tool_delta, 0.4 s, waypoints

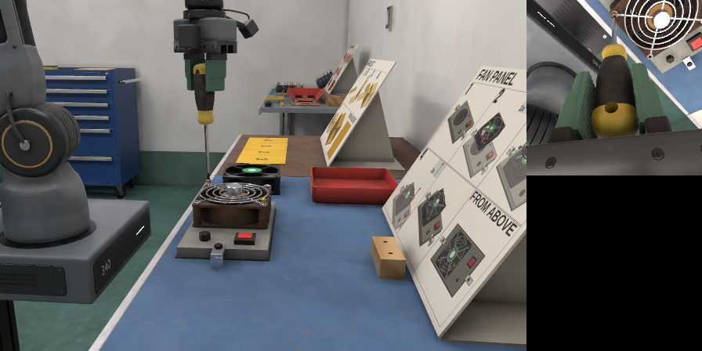R -97 54 835, -1 100 -1, 82 0 -57, 31. Base. Camera 288, 0 25 97, 100 -1 0

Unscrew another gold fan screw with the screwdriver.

R500501498500500466490 B500500500
